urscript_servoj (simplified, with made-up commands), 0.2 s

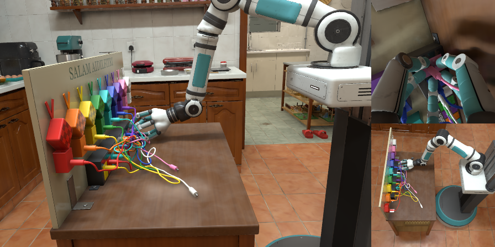R joints 21 63 104 -23 -56 -103, 730 -170 841, 93 -1 -37, -10 95 -29, 28, tips 0 -23 147, 21 -7 147, 12 17 147, -13 18 147, -20 -7 147. Torso joints 722. Base. Camera 515 908 1184, 1 -96 -28, -100 0 -4
servoj([0.3651, 1.0922, 1.8089, -0.3956, -0.9745, -1.7944])
rq_move(210)
set_thumb([0.000, -0.023, 0.147])
set_index([0.021, -0.007, 0.147])
set_middle([0.012, 0.017, 0.147])
set_ring([-0.013, 0.018, 0.147])
set_little([-0.020, -0.007, 0.147])
set_torso([0.722])
set_base([0.000, 0.000, 0.0000])

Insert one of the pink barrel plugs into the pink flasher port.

servoj([0.3736, 1.1076, 1.8188, -0.4022, -1.0359, -1.8011])
rq_move(202)
set_index([0.022, -0.007, 0.147])
set_middle([0.017, 0.022, 0.147])
set_ring([-0.013, 0.018, 0.146])
set_little([-0.021, -0.007, 0.147])
set_base([0.000, 0.000, 0.0001])
